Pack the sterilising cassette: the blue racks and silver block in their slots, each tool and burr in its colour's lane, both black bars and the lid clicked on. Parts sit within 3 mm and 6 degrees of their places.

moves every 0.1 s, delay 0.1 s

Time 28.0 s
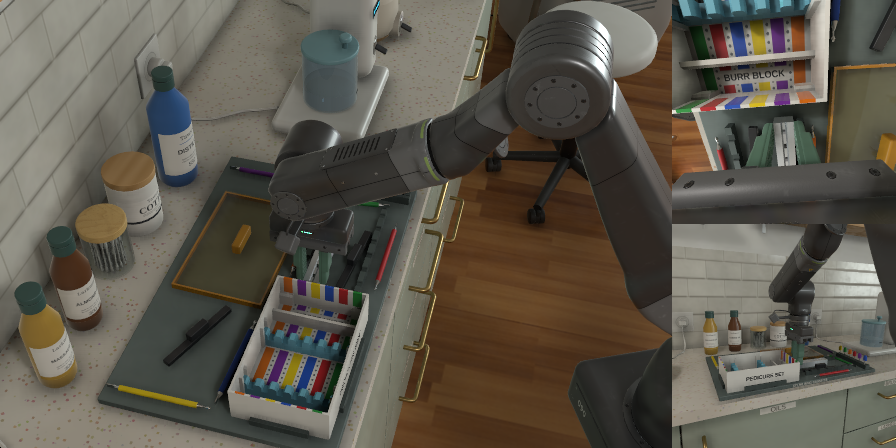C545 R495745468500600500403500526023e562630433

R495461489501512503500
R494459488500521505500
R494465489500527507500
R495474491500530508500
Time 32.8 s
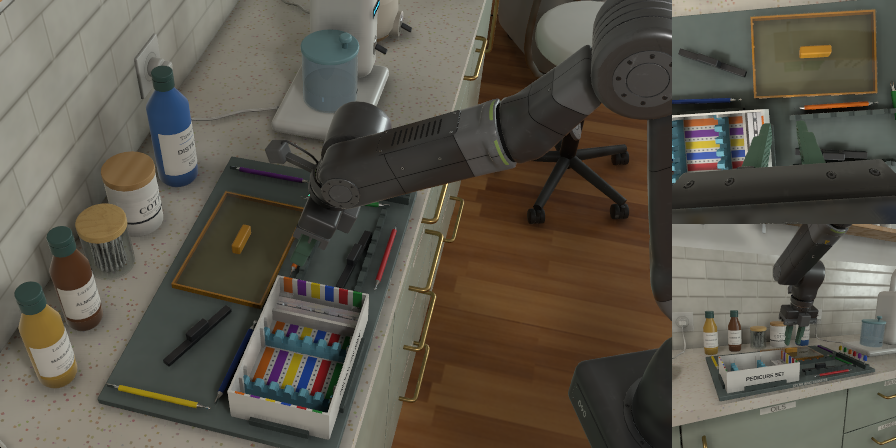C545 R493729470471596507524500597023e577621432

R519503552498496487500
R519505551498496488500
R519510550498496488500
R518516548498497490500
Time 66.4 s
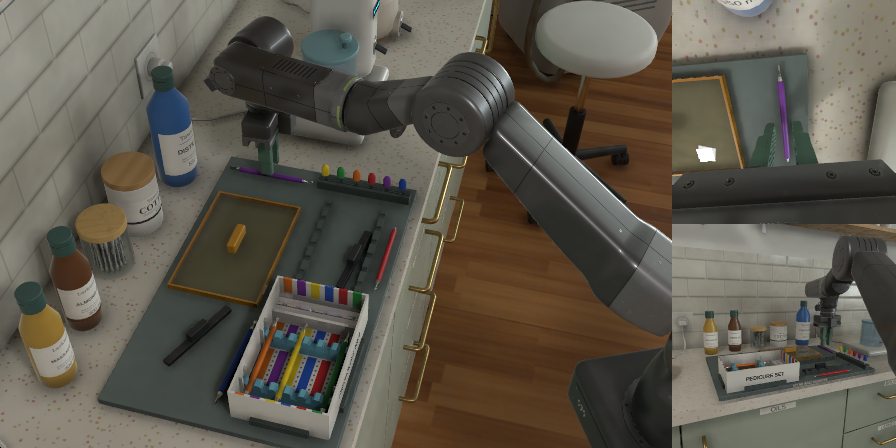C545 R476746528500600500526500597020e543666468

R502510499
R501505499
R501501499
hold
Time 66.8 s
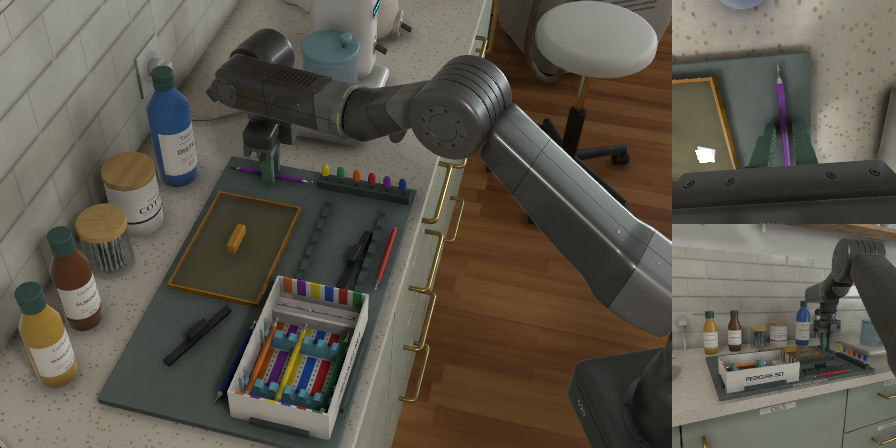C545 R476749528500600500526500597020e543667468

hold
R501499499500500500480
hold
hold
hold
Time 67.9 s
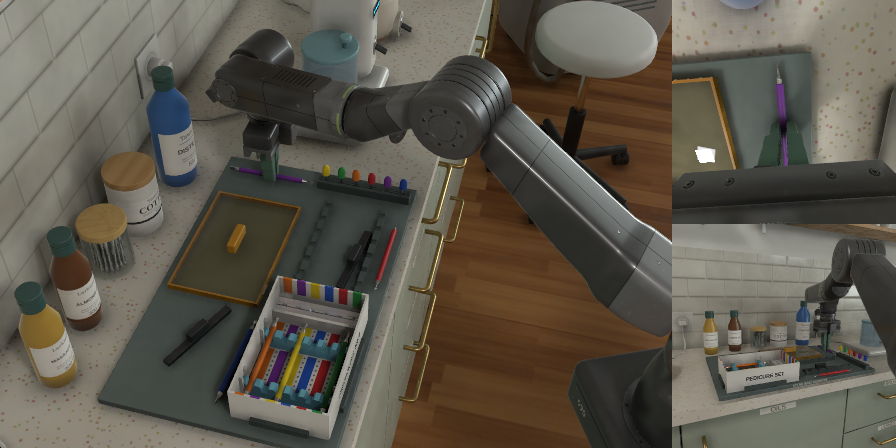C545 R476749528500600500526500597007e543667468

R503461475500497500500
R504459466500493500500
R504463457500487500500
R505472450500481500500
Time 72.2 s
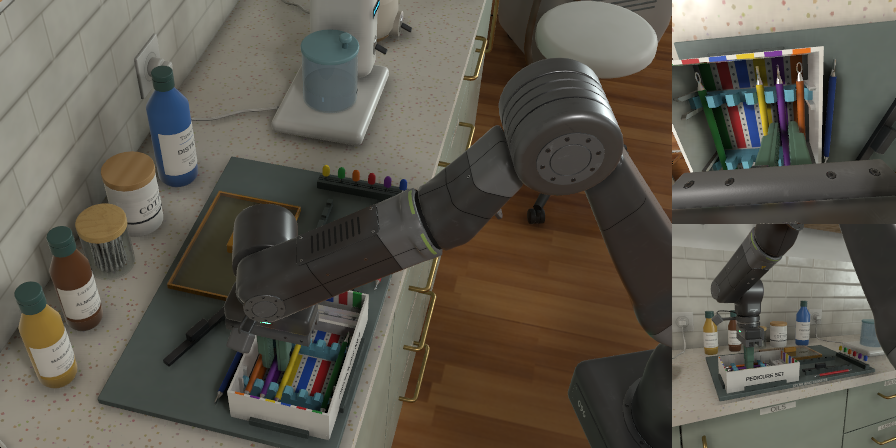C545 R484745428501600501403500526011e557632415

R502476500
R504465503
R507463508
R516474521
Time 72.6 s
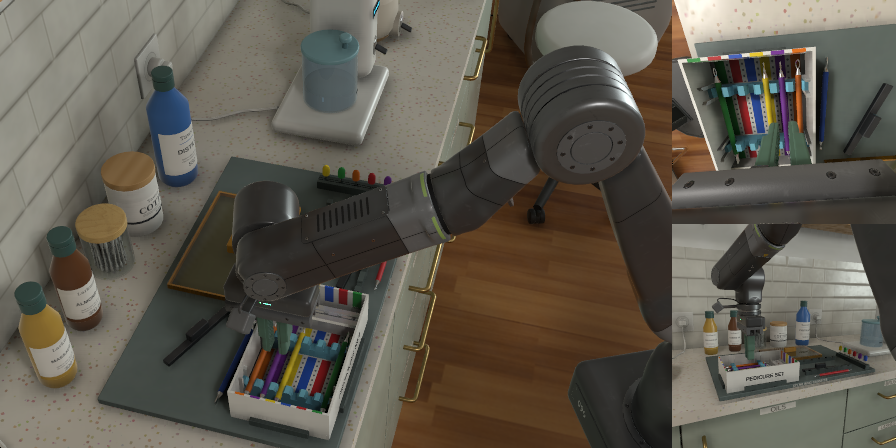C545 R485732430500600501403500526011e564627416

R526488534500500500505
R533497543
R535499546
R536500547500501500500
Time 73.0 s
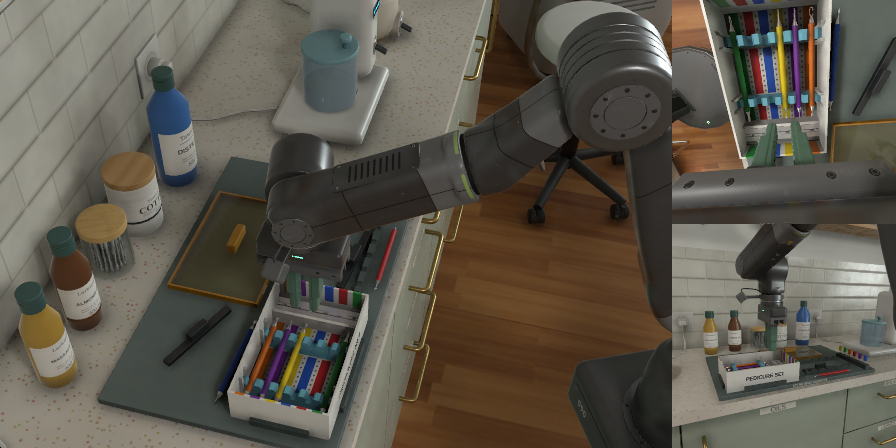C545 R495730444500600501403500526016e570623421

R536501547
R536504547500500500500
R536507546
R534514544
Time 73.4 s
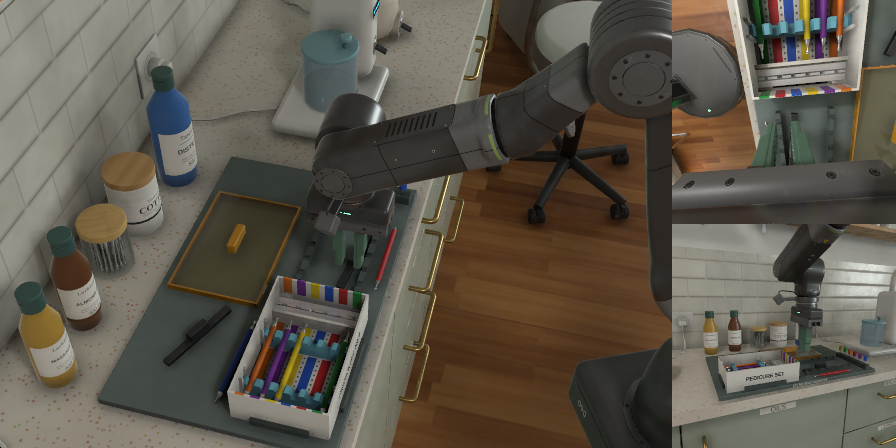C545 R512731467500600500404500526016e579620431

R532520541
R525521533
R518517523
R510509511
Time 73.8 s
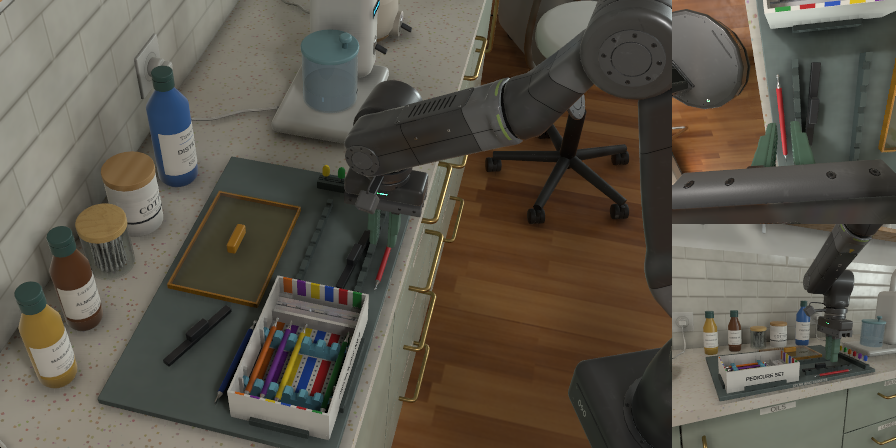C545 R523740481500600500404500526016e579621438

hold
R500499499
hold
hold
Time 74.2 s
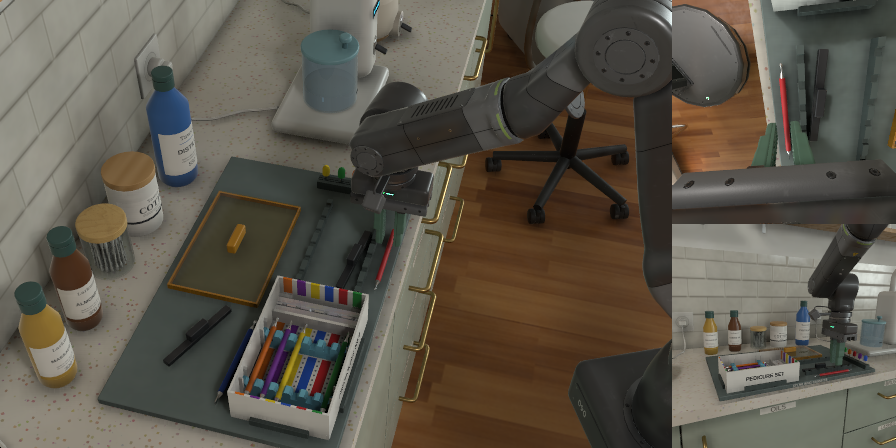C545 R524741482500600500404500526016e579621439

hold
hold
R501499498
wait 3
R500508500
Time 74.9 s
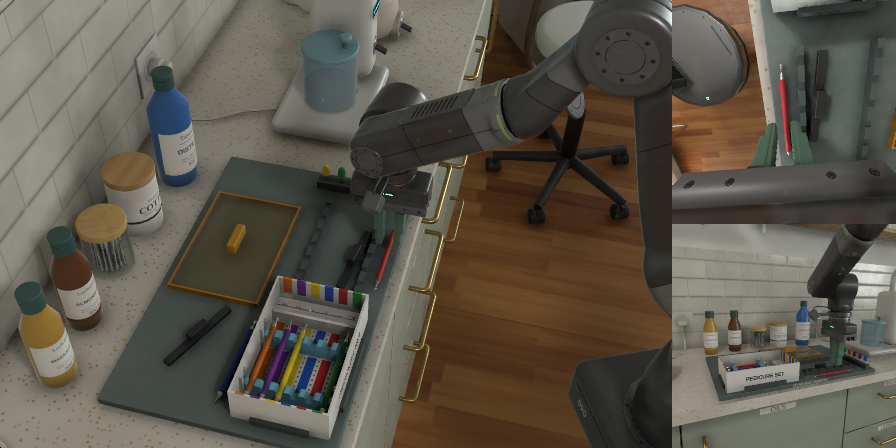C545 R524741482500600500404500526016e579621438

R500516500
R500519500
R501516499
R501511499
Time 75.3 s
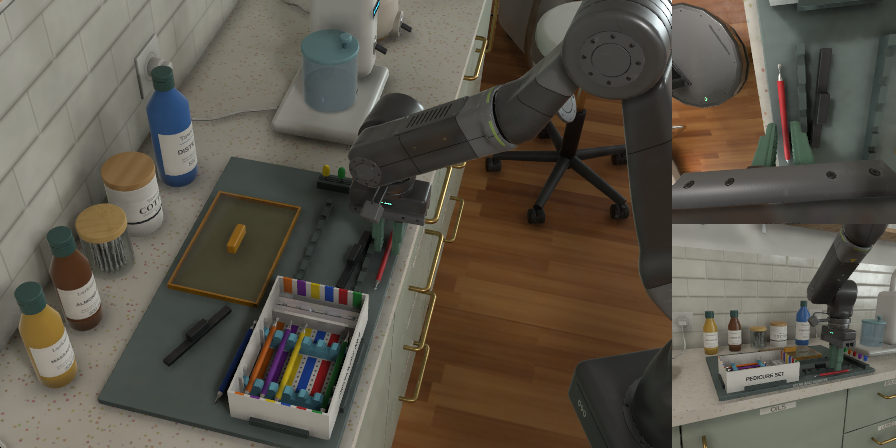C545 R523747482500600500404500526016e574624440

R501506499
hold
hold
R501499499500500501484
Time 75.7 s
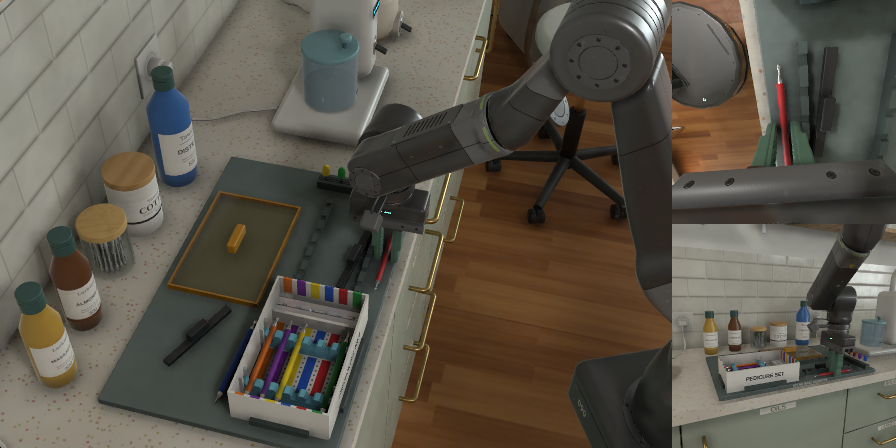C545 R523749482500600500404500526016e573625441

hold
hold
hold
hold
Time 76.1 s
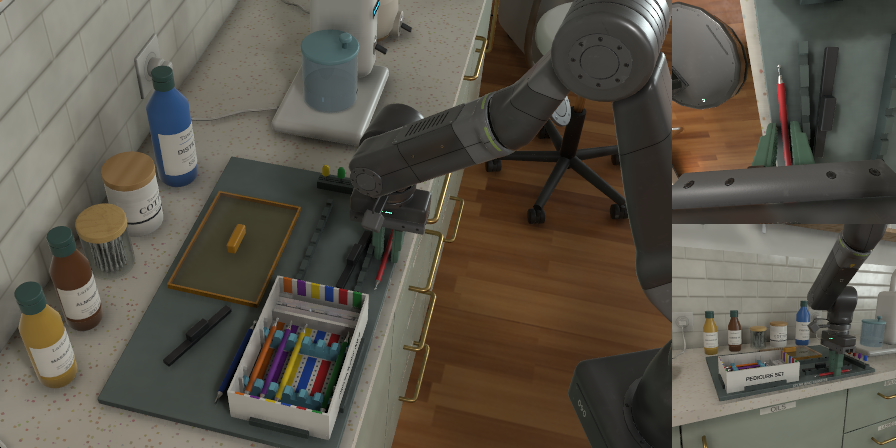C545 R523749482500600500404500526007e574624441

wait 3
R498487494
R496474487
R492463477
R489460469
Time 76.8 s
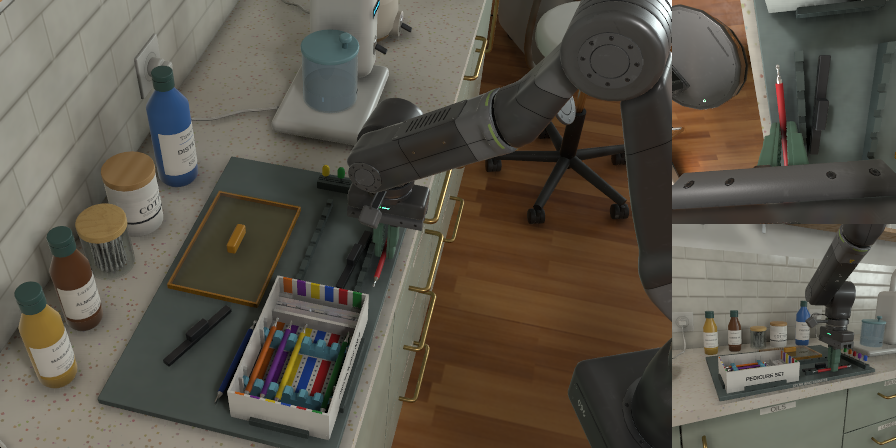C545 R522742479499600500404499526007e579621436

R485465461
R482474455
R479485451
R479494449
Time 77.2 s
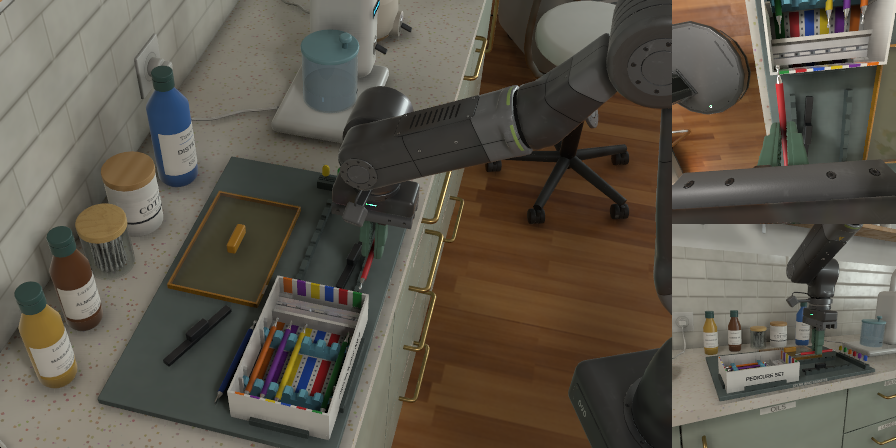C545 R516730464500600501404499526007e583618429

R479500448
R479503448
R479506448
R480509451499499500500
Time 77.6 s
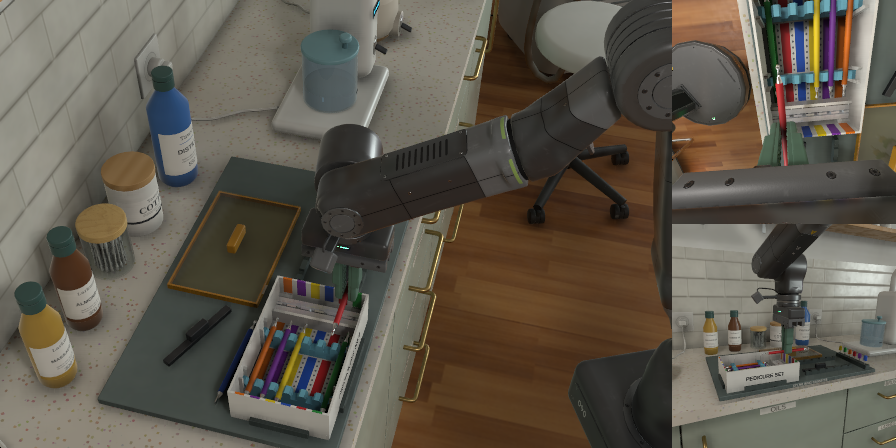C545 R506729442500600501404500526007e580618421

R484509460
R489507472
R495503485
R499501495
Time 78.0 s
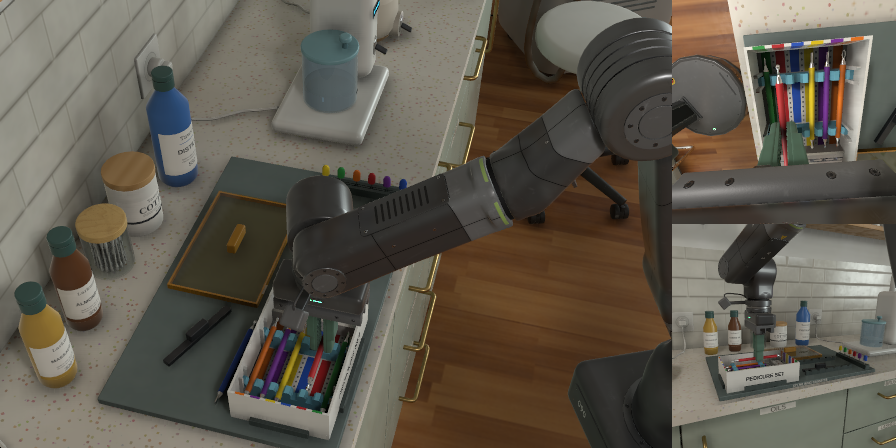C545 R499733424500600500403500525007e574621414

hold
hold
hold
R501499500
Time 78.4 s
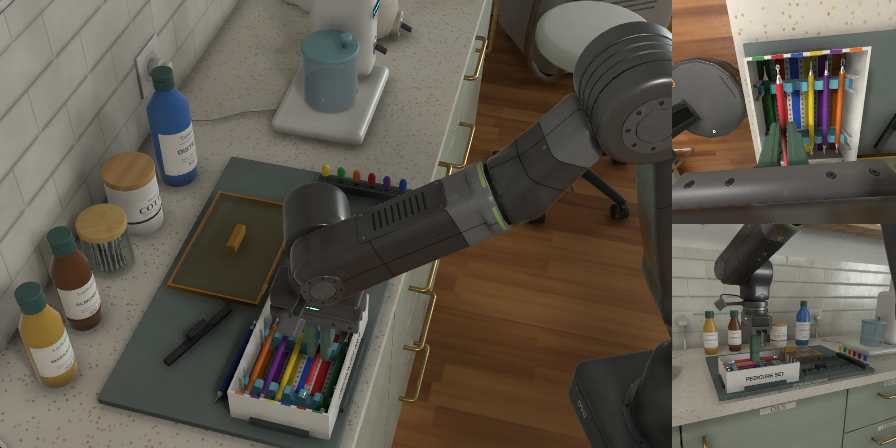C545 R498733424500600500403500526007e574622414

hold
R501499501
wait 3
R502503500501501500500
R502508500502501500500
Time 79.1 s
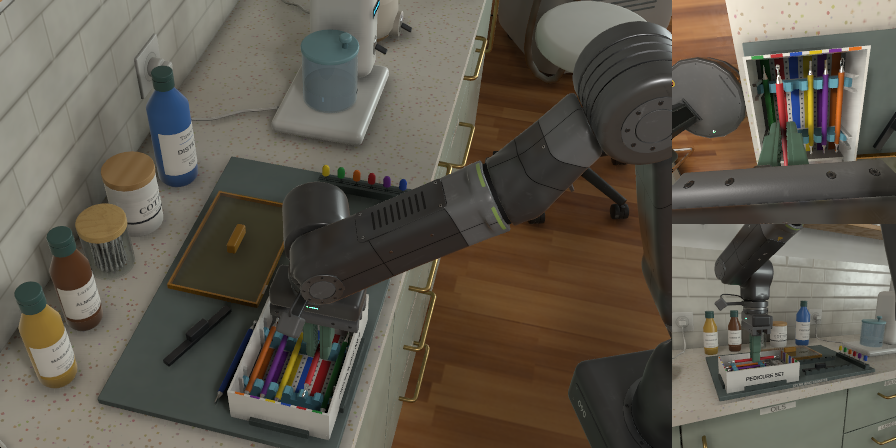C545 R498733424500600500403500526007e573622414

R502514499
R502518500501500500500
R501517500
R501514500
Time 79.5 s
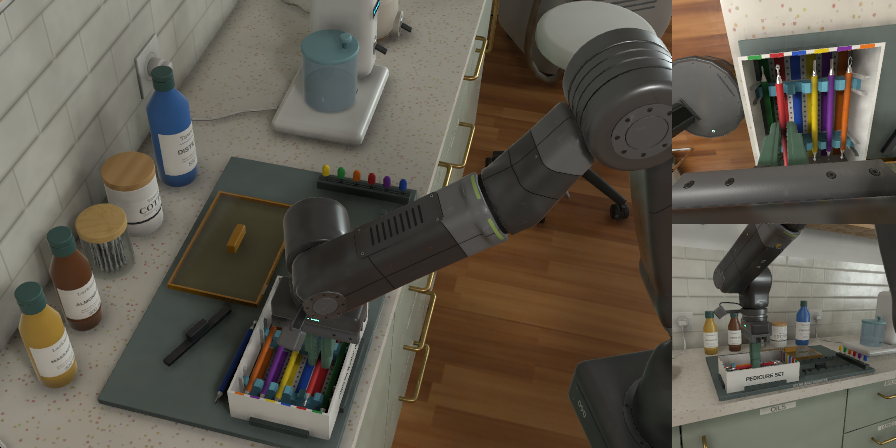C545 R499740424500600502404500526007e570624413

R501510500
R501506500500500500510
R501503500500500500504
hold
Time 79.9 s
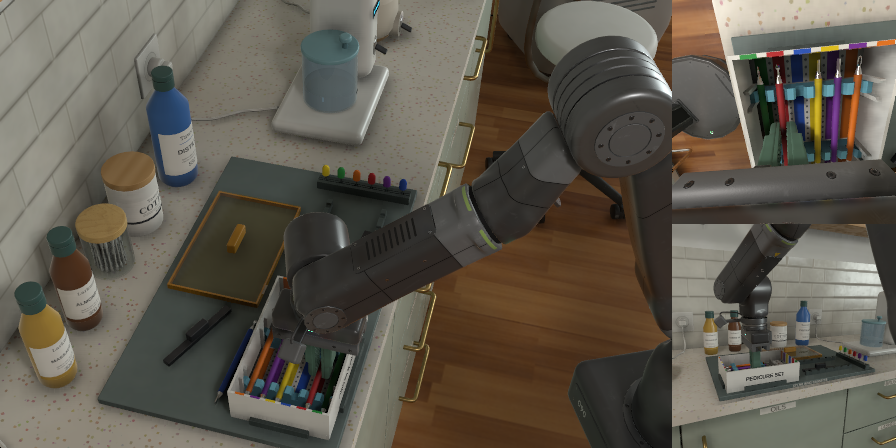C545 R499744424500600502404500526007e568625413

hold
hold
hold
hold
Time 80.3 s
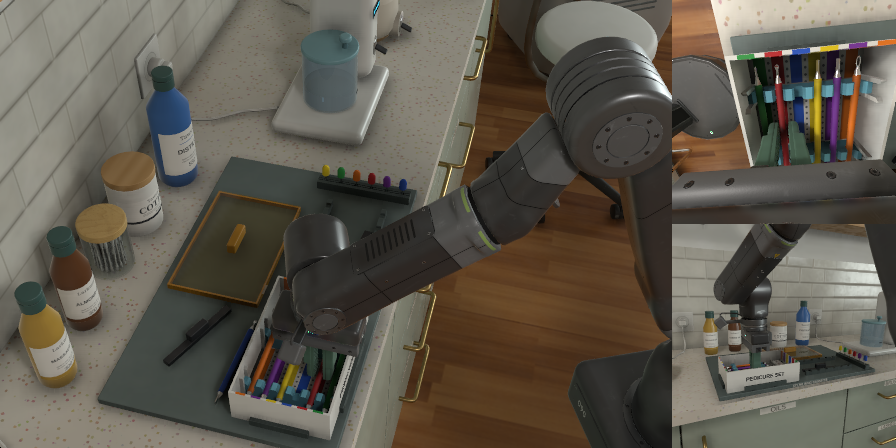C545 R499744424500600502404500526011e568625413

hold
R499491500
R497481500
R491472501
R483469502
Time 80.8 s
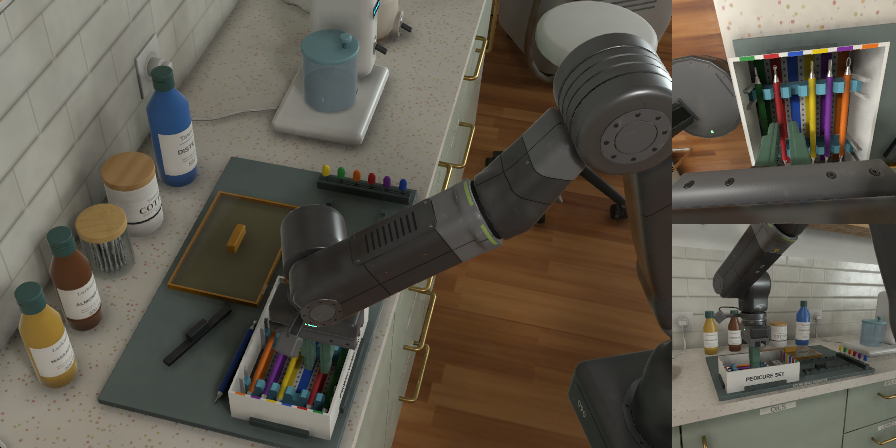C545 R497738424500600502404500526011e570624413

R470477503499501500500
R460489505499502500503
R453500506499502500500
R452505505
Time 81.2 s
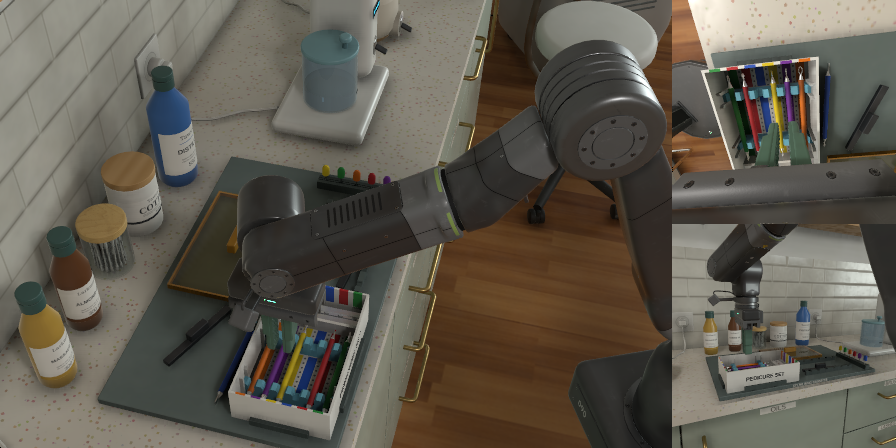C545 R481732426501600501404500529011e561629414

R461506504499501501500
R473505504
R487502502
hold
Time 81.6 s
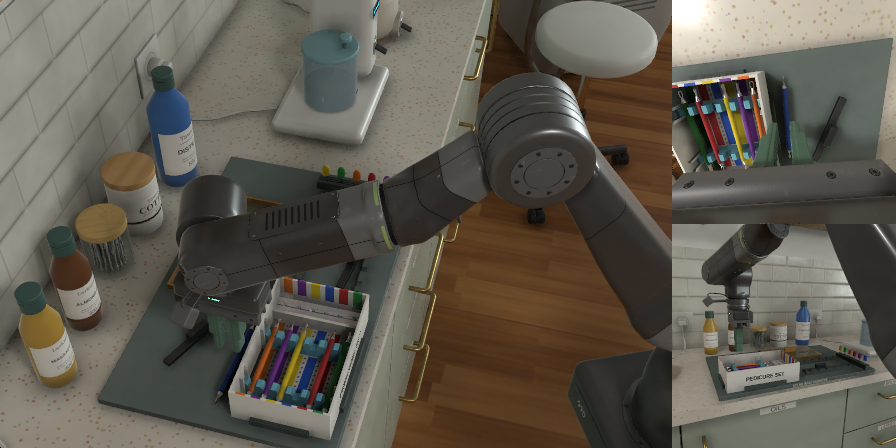C545 R468734428500600500404500529014e552636415

hold
hold
R501509500500501500500
R501519499
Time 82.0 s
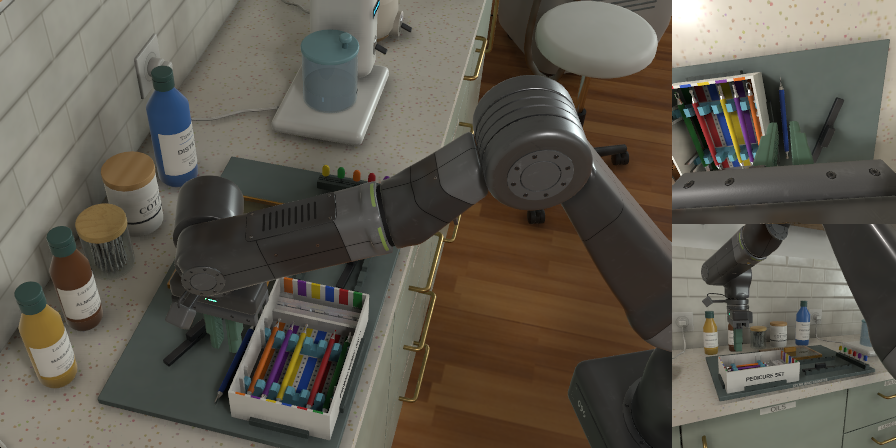C545 R468735428500600500405500530014e551638415

R501525499
R501524500
R501520500
R501514500
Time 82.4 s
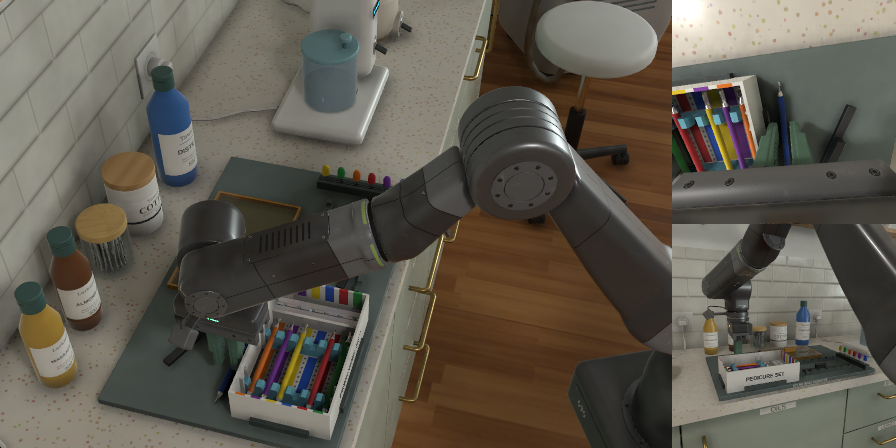C545 R468746427500600500405500530014e547641414

R501509500
R501506500
R501504500
R501502499
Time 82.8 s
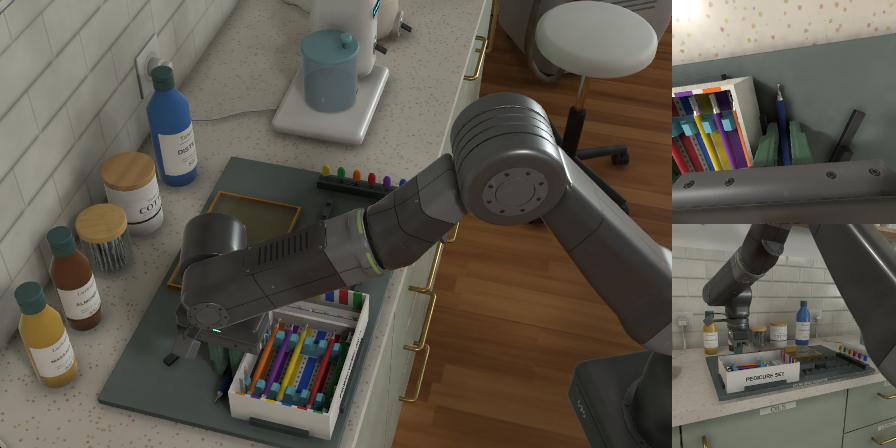C545 R468749428500600500405500530014e546642414

R501501499
R501500500
R501500500501500500486
hold
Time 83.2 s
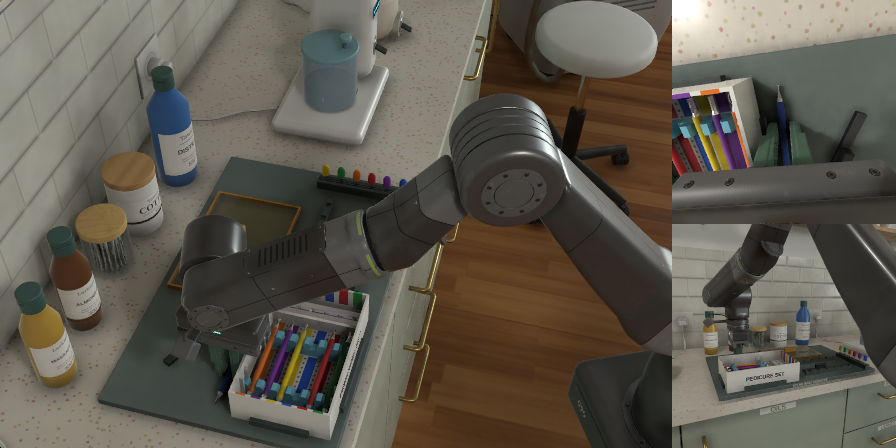C545 R468749427500600500405500530014e546642414

R501500500500500500500
hold
hold
hold
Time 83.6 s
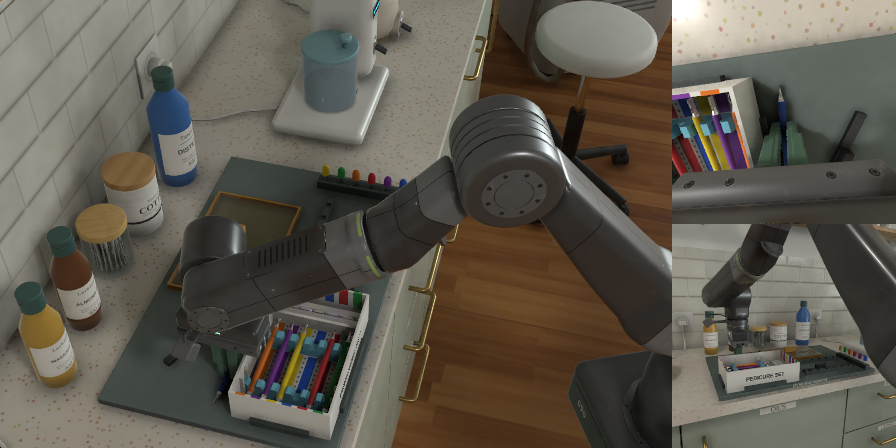C545 R468749427500600500405500530007e546643414

R501486500
R501471500
R503456499
R507452498
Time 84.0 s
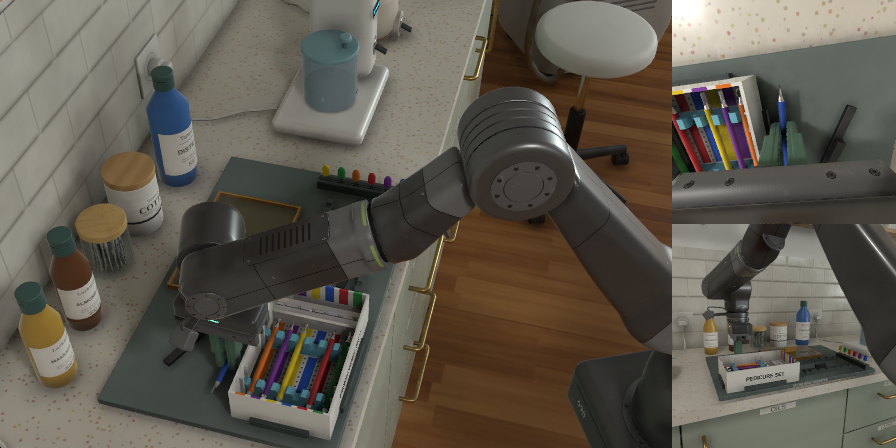C545 R468739427500600500405500530007e550638414

R519462495500499500500
R531478491500498500500
R542495488500498499500
R547506487500498499500
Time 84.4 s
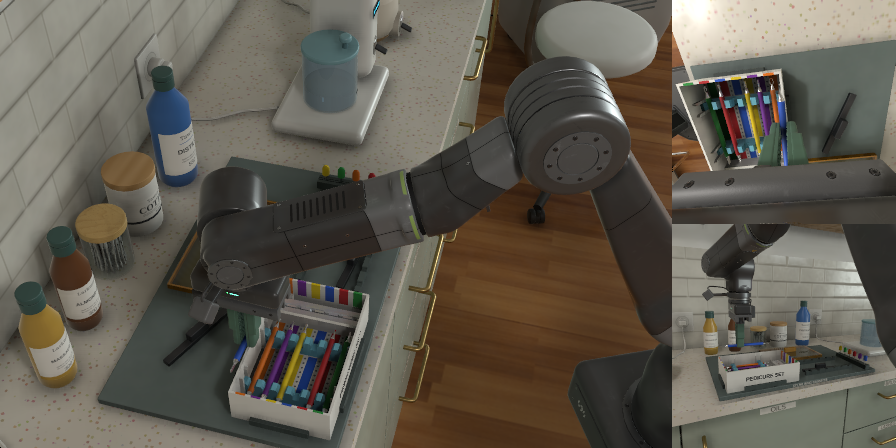C545 R480729424500600500404500528007e562629413

R541511489500498499500
R529511492
R515507496
R505502499
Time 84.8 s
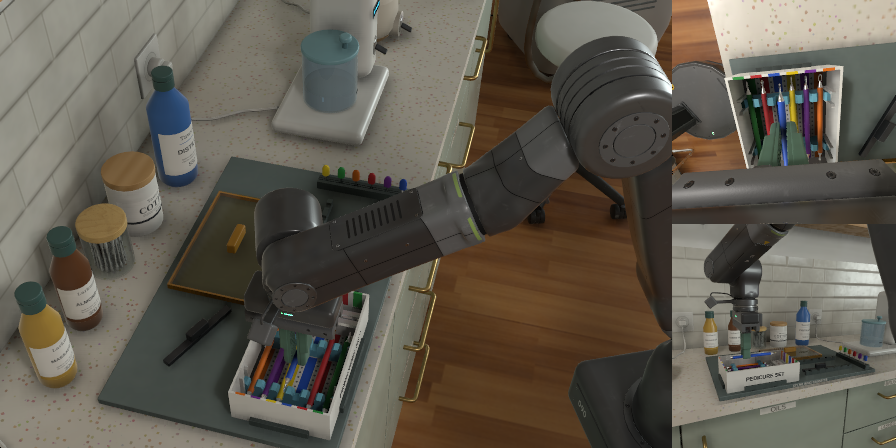C545 R492733421501600500404501527007e569624412

hold
hold
R501504499499499501500
R502510499497499502500
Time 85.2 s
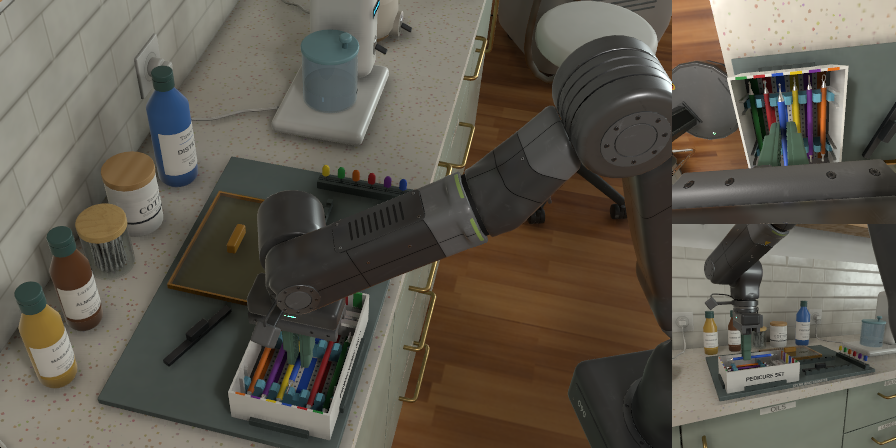C545 R492734421501600500403501526007e569624412

R502516500
R501518500
R500518500
R501515500500499500500
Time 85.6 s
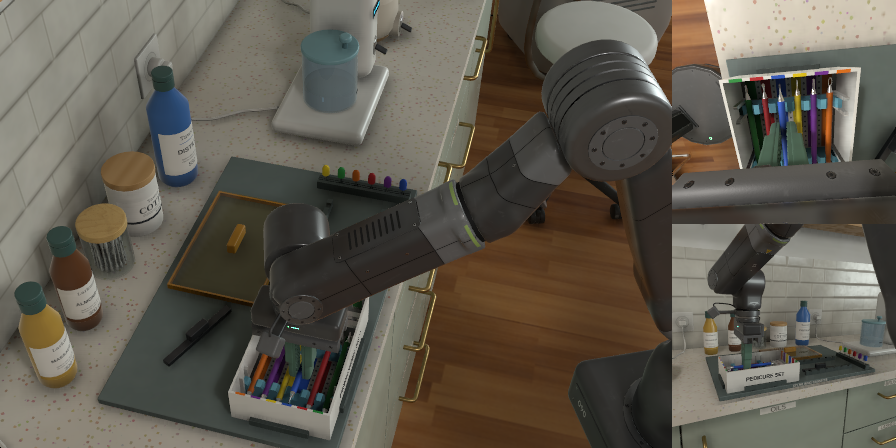C545 R492742420500600498403500526007e566626412

R501510500
R501506500500500500510
R501503500500500500504
hold
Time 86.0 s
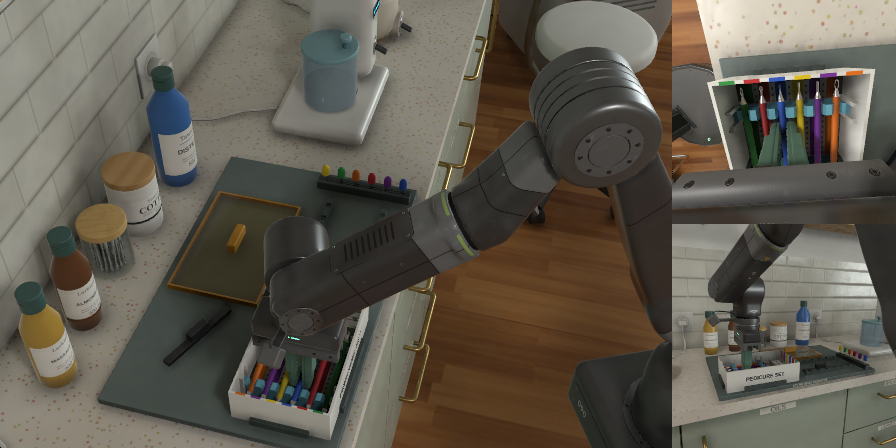C545 R492745421500600498403500525014e564627412

hold
hold
hold
hold
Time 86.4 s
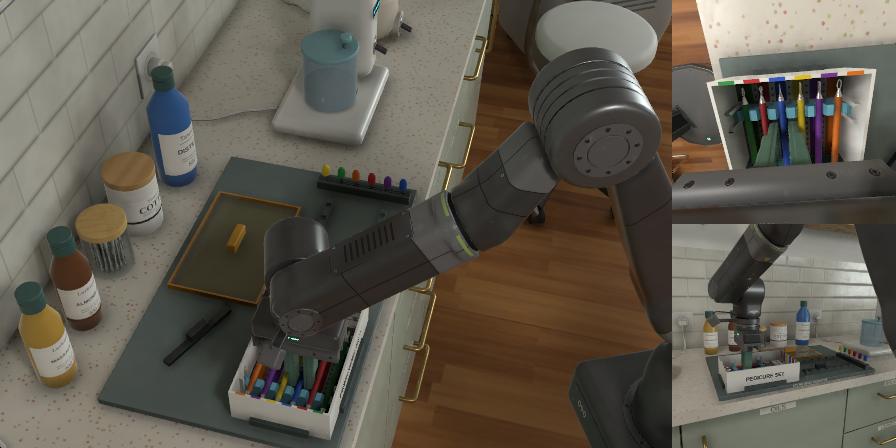C545 R492745421500600498403500525011e564628412

hold
R501489500
R501477500
R502466503500502501500
R504463508500504500500
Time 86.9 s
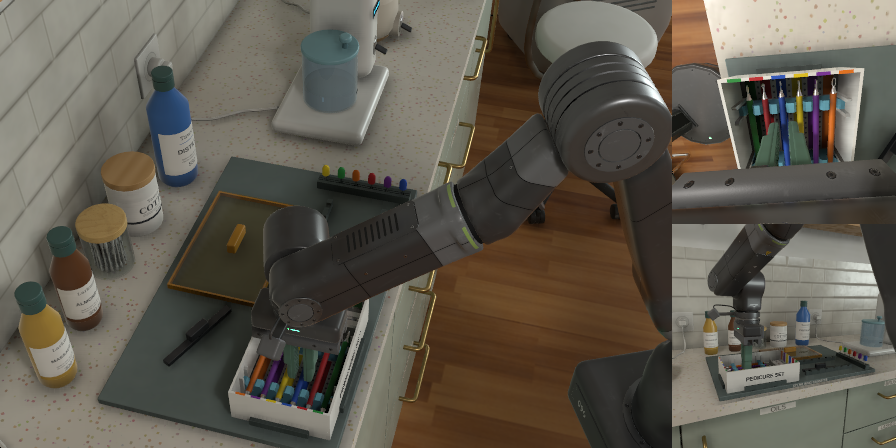C545 R493737421499600498403500526011e568625413

R510473522500510500500
R515486536500517499513
R519495546500522499500
R521499550500524499500
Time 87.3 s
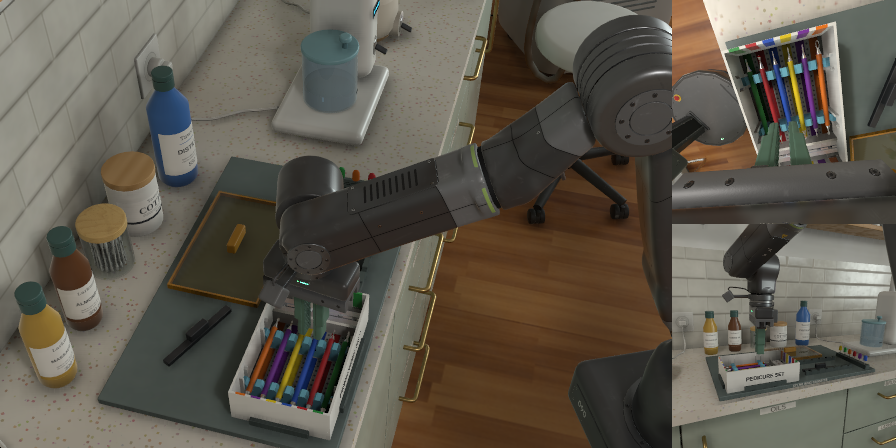C545 R498729435500600497412501547011e575621418

R522500552501525500500
R523500552501526499500
R522500552501525499500
R522500552501525499500
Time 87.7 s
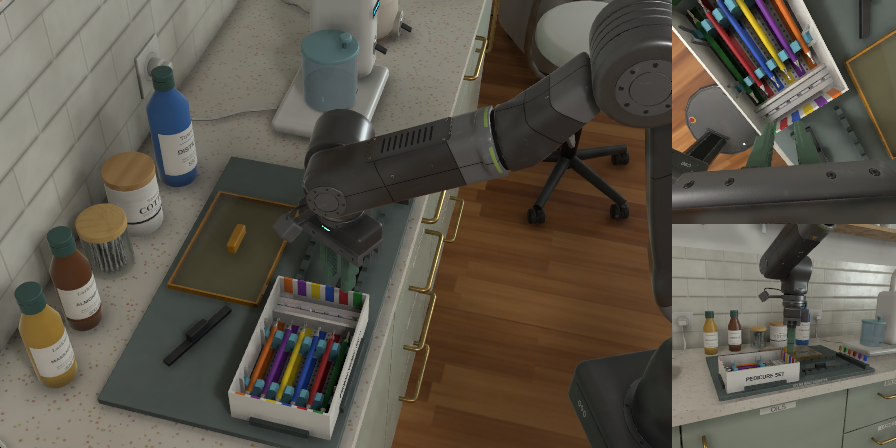C545 R506729454500600498432501573024e577620425

R522500552501525500500
R522500552501525500500
R522500552501525499500
R522500552501525499500
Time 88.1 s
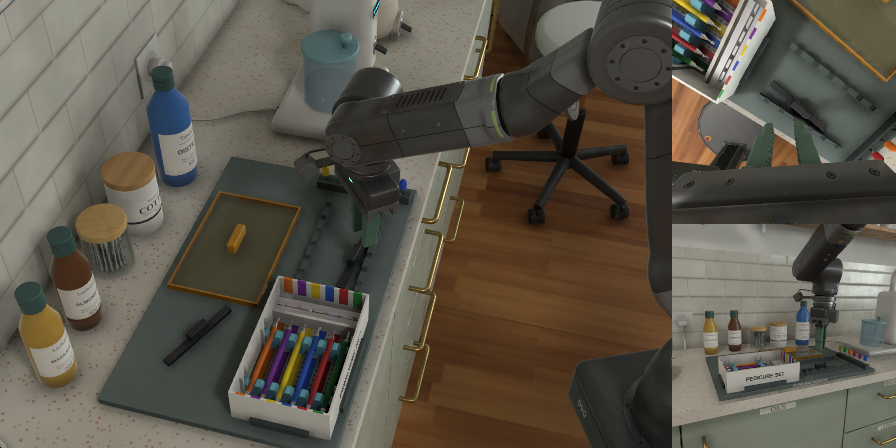C545 R515730477499600499463501593024e580620434

R523501552501525499500
R522502552501525500500
R522506550501525500500
R520509547501524500500
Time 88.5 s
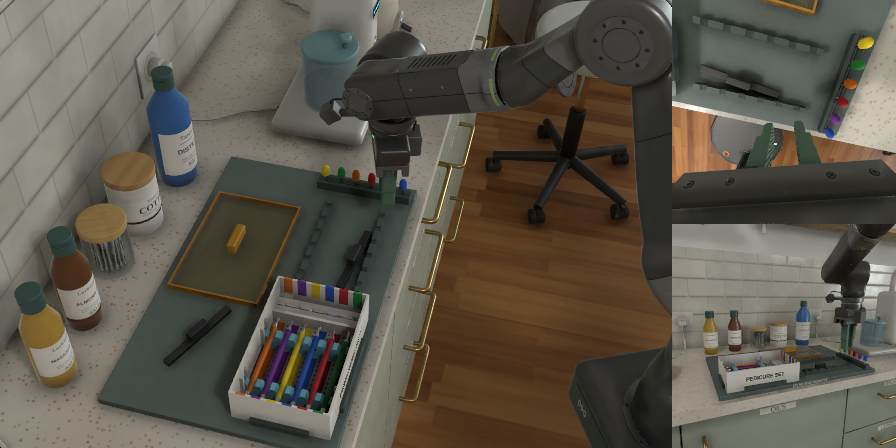C545 R525731502500600499504501600024e580623447

R517509539501519499500
R512507528501514500500
R507504514501508500500
hold
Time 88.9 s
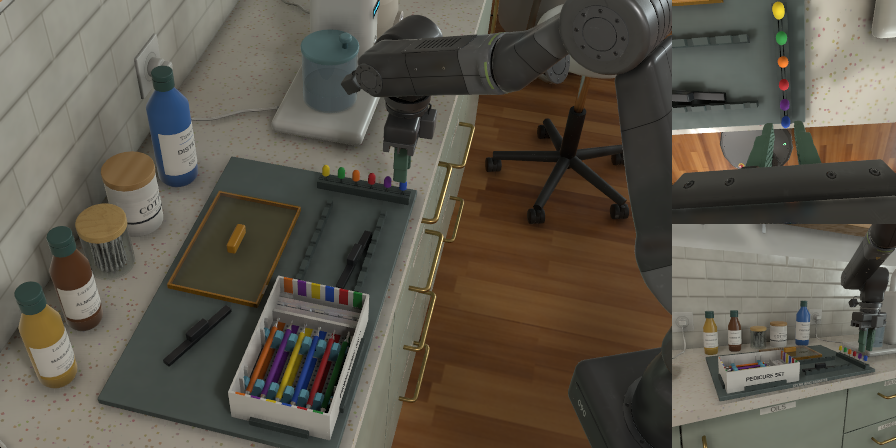C545 R530735515500600500526500597024e579626454

hold
hold
hold
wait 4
R501506497
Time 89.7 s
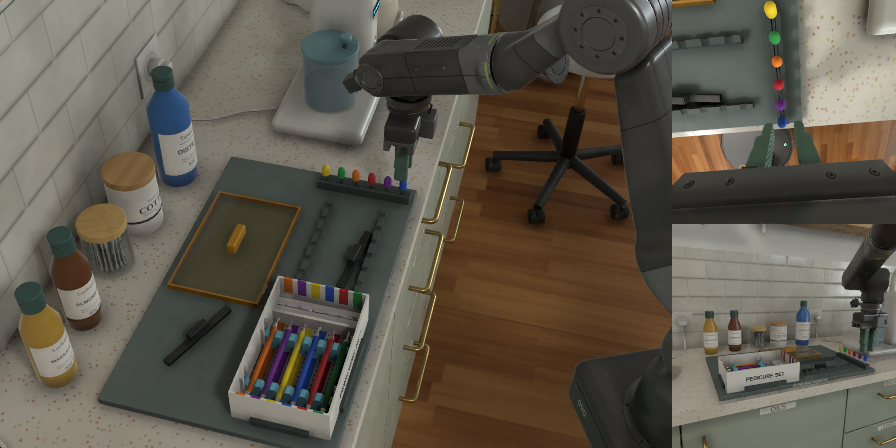C545 R530735515500600500526500597024e579626454

R502512496
R502514497
R501512498
R501508499500500501500
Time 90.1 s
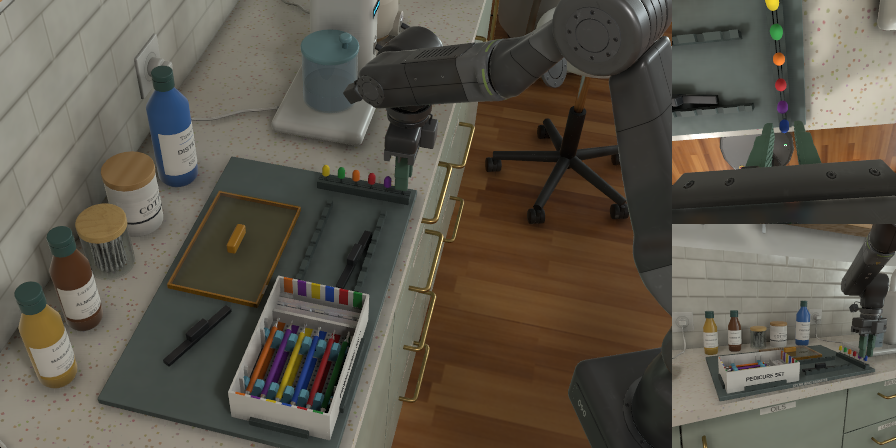C545 R531740514500600500526500597024e577627455

R501505499
hold
hold
R500499499500500500476
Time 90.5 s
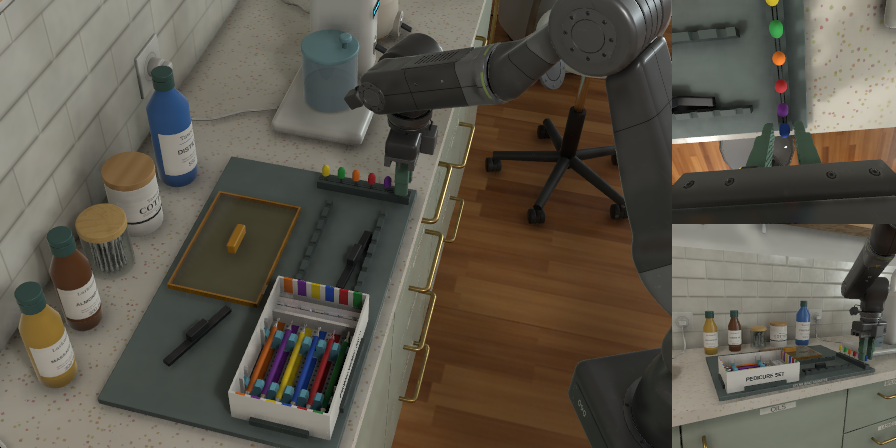C545 R531742514500600500526500597024e577627455

hold
hold
R501500500
hold
hold
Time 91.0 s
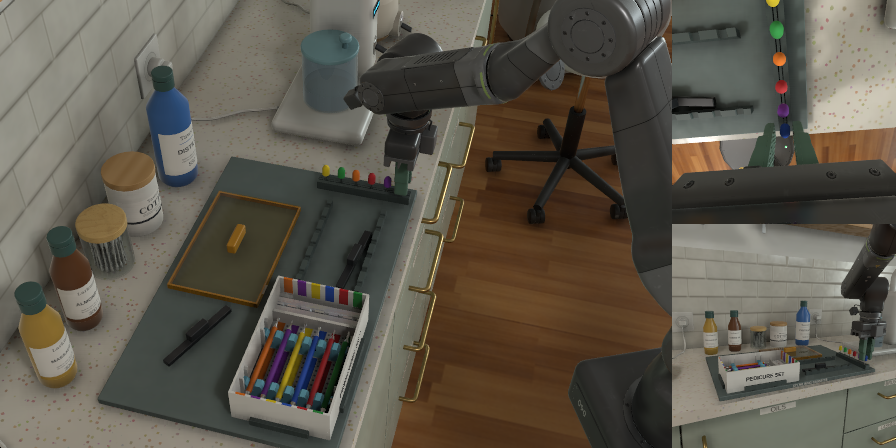C545 R531742514500600500526500597011e577628456

hold
hold
R501494498
R501488497
R499481494
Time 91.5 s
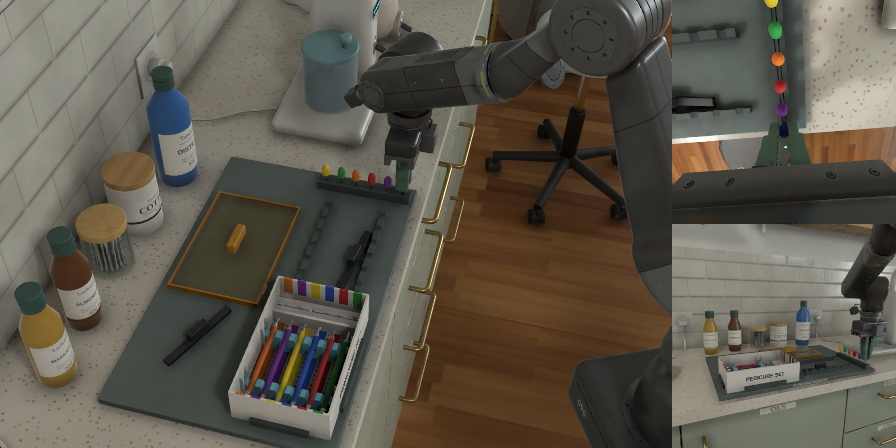C545 R531741514500600500526500597010e577627455

R496477489
R491471482
R488467474
R484468465
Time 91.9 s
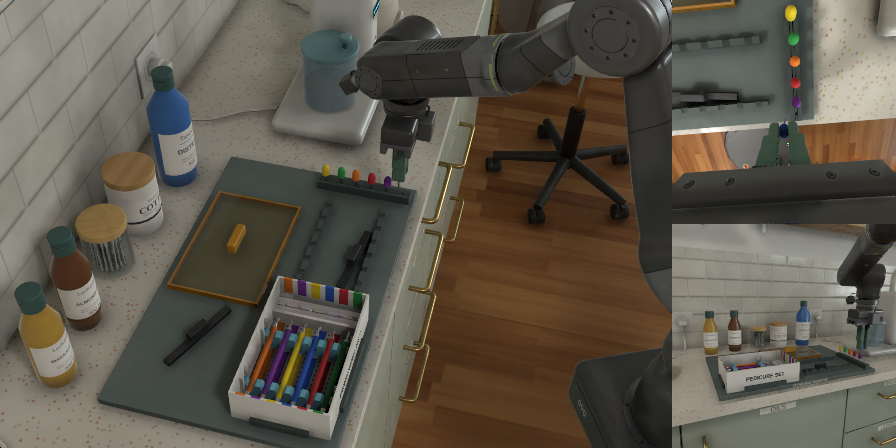C545 R528730508500600500526500597010e581624450

R481475458
R479486454
R478495453
R478499452
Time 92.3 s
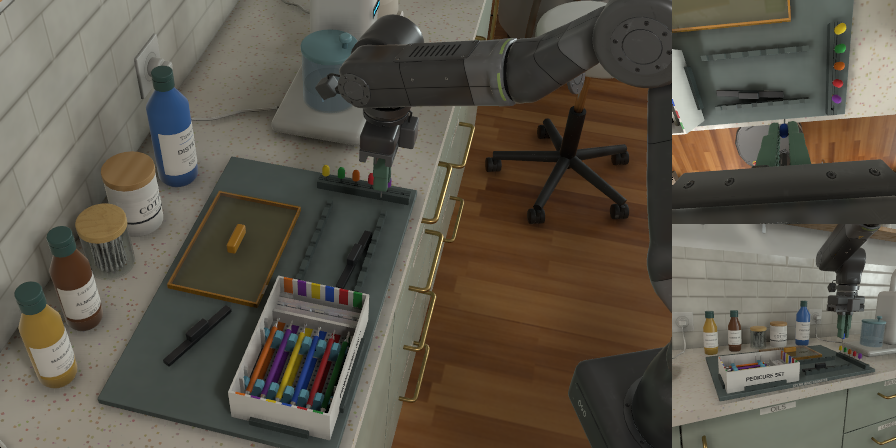C545 R518721488500600500526500597010e583619438

R478501452
R478502451
R478504452
R478506453
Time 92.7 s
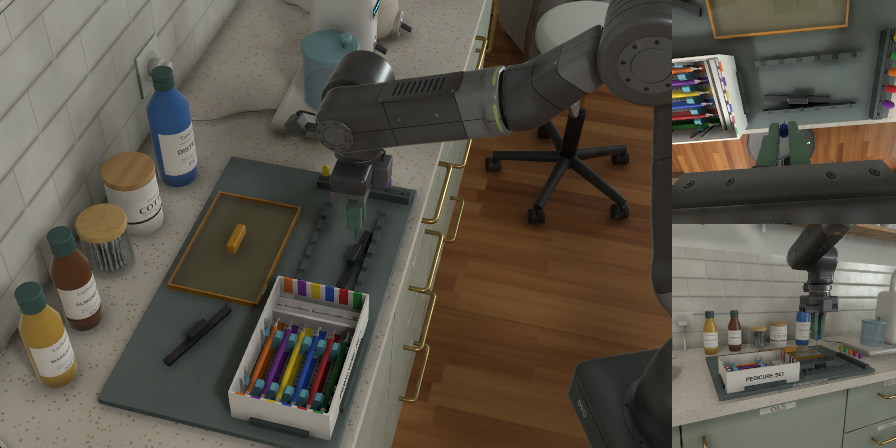C545 R510722470500600501526500597010e581619432

R480508456
R484508464
R489507474
R495504486
